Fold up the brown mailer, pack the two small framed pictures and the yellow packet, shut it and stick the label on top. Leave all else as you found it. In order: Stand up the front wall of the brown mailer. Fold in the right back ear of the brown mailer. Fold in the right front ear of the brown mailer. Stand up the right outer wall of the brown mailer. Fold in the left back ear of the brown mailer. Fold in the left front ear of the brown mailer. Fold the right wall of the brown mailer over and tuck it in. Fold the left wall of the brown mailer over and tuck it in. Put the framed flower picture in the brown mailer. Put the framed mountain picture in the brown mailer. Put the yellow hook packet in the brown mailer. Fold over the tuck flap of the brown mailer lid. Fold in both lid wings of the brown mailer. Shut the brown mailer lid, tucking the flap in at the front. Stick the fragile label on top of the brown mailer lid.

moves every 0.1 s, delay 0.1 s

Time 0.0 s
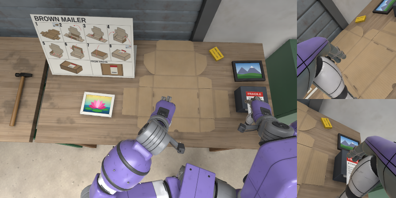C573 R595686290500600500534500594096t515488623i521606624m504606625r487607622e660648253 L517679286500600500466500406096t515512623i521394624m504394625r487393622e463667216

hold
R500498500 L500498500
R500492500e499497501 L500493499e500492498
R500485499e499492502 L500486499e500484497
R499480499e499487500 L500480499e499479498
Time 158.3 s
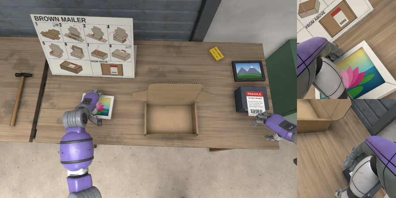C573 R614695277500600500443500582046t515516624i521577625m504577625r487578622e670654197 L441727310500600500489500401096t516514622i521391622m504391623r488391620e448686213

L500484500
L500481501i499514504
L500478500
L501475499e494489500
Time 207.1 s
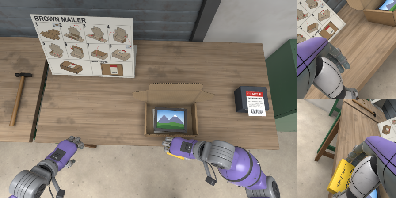C573 R530701256500600500405500531064t516508624i520587626m504588625r487586622e606696223 L433695254500600500462500408042t515482624i521425625m504425625r488424621e402678168

B494515485
B496511489
B498506494
hold
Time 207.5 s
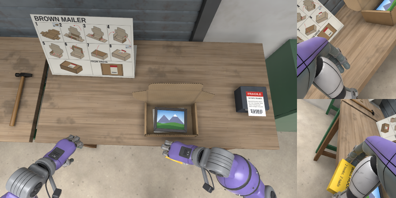C573 R529701253500600500406500535064t516508624i520587626m504588625r487586622e602696216 L432695255500600500458500409042t515482624i521425625m504425625r488424621e396678171

hold
hold
Rt499517499i500489500m501495500
hold
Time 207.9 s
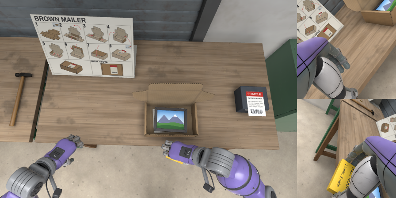C573 R529701253500600500406500535064t516508624i520587626m504588625r487586622e602696215 L432695255500600500458500409042t515482624i521425625m504425625r488424621e396678171

hold
hold
R499503520
R497506540
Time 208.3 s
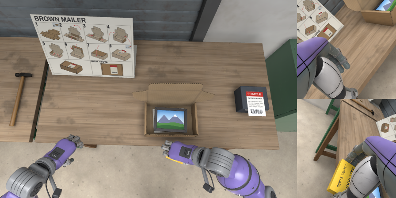C573 R529701254500600500406500535064t515507624i521587626m504587626r487586622e602696215 L432695255500600500458500409042t515482624i521425625m504425625r488424621e396678171

R497507547500499500500
R497507547
R497507547
R497508546
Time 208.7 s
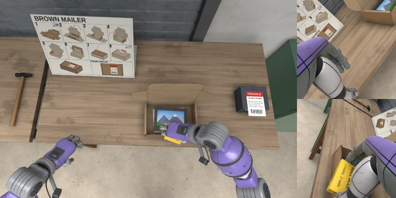C573 R527704274500600499406501534064t515507624i521587626m504587626r487586622e595693222 L432695255499600500458500409042t515482624i521425625m504425625r488424621e396678171

R497512545501499500500
R497516539t501518499
R498525525
R499531511
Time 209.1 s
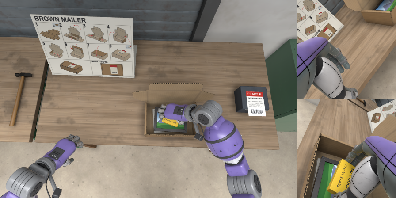C573 R526711292500600499406501533064t515507624i521587626m504587626r487586622e586688229 L432695255499600500458500409042t515482624i521425625m504425625r488424621e396678171

R500528503
R501520500
R500515500
R500511500
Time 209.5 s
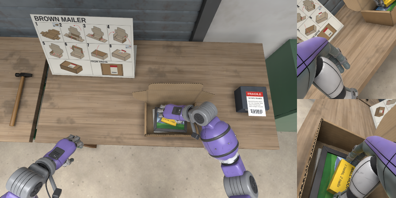C573 R526722293500600500406500533064t515507624i521587626m504587626r487586622e584692227 L432695255500600500458500409042t515482624i521425625m504425625r488424621e396678171

hold
hold
R500504500
hold
R500500500500500500500
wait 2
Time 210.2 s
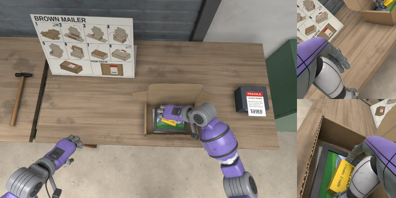C573 R526723293500600500406500533064t515507624i521587626m504587626r487586622e584693227 L432695255500600500458500409042t515482624i521425625m504425625r488424621e396678171

hold
R500500500
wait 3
Rt501517499i500491500
Rt501508500i500496500m500498500r500499500
Rt500499500i499500500m500501500r500501500
Ri500501500
Rt500499500i500502500m500502500r500502500
Rt500499500i500502500m500502500r500503500
Rt500497500i500503500m500504500r500504500
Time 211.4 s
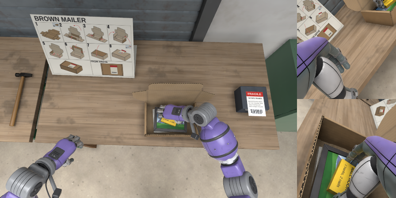C573 R526723293500600500406500533069t515505624i521589626m504589626r487588622e584693227 L432695255500600500458500409042t515482624i521425625m504425625r488424621e396678171

Rt500493500i500506500m500506500r500507500
Rt500494500i500505500
hold
hold
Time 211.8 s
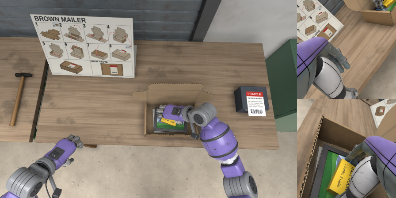C573 R526723294500600500406500533081t515499624i521595626m504595626r487595622e584693227 L432695255500600500458500409042t515482624i521425625m504425625r488424621e396678171

R500495500 L507499510499498494500
R500486500t500501500 L518496526496495483500
R501472497 L525495537495494477500
R501456493 L527495540495493476500
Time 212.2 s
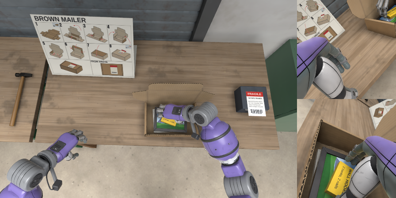C573 R526718293500600500406500533081t515499624i521595626m504595626r487595622e584692227 L438694262516599497463503407042t515482624i521425625m504425625r488424621e399681177

R500450484500503500500 L527495539495493476500
R498452474500507501500 L527495537495493476500
R495453477501513501500 L527496537496493475500
R492449489502521502500 L528496539496492475500
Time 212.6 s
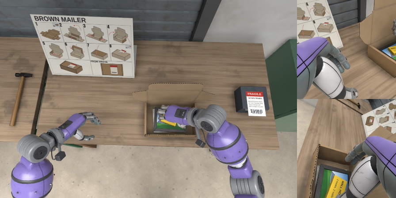C573 R525697285499600501409499540081t515499624i521595626m504595626r487595622e588687229 L451691279551585492474507404042t515482624i521425625m504425625r488424621e410687193

R489447499503525502500 L527497539495492476500
R488445501503526502500 L527497538495493476500
R488447503503525502500 L527497537496493475500
R489450506503525502500 L527498537495492475500
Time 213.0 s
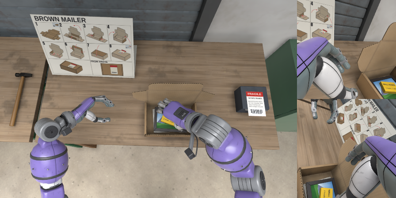C573 R521674284498600507430494571081t515499624i521595626m504595626r487595622e585679233 L464689296580560493486506401042t515482624i521425625m504425625r488424621e423690205

R491454518503524502500 L528498538495492476500
R494458535503521502500 L529498538495492476500
R496466547503518502500 L521499528496493482500
R494476553503518502500e477461506 L509500513
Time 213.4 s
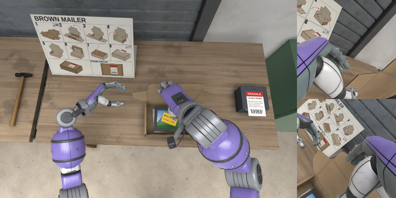C573 R517654296498599511458489590081t515499624i521595626m504595626r487595622e576663239 L477686312596528498498501400042t515482624i521425625m504425625r488424621e437690215

R485496542504520501500e478474503 L500500503500498498500
R475520523505523501500e475498501
R477525510504518502500
R489514504
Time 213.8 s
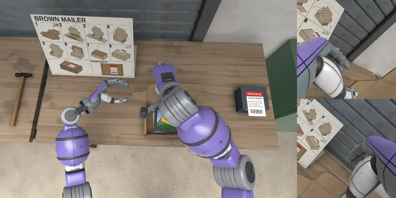C573 R510656310500599516488484598081t515499624i521595626m504595626r487595622e564653241 L478686313597524500500501400042t515482624i521425625m504425625r488424621e440690217

R498504501501501500500
R500501500
hold
hold
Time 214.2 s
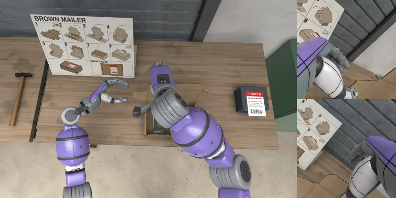C573 R508657311500598517491483598081t515499624i521595626m504595626r487595622e562655241 L478686313597524501500501400042t515482624i521425625m504425625r488424621e440690216

hold
R500501500 L499500500
hold
hold
R500501500t500501500i500501500 L503500501
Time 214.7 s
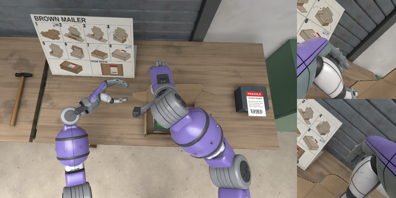C573 R508658311500598517491483598081t515499624i521595626m504595626r487595622e562655241 L478686313597524501500501400042t515482624i521425625m504425625r488424621e440690216

R501504501t500506500i500496500m500494500r500494500 L516504501499501500500t500495500i500505500m500505500r500504500
R501508502500501500500t500512500i500490500m500489500r500489500 L531508502498502500500
R501510502t500512500m500489500r500488500 L539507501498501500500t500495500i500505500r500504500
R501510501t500511500i500490500m500488500r500488500 L539503500t500496500i500505500m500505500r500504500
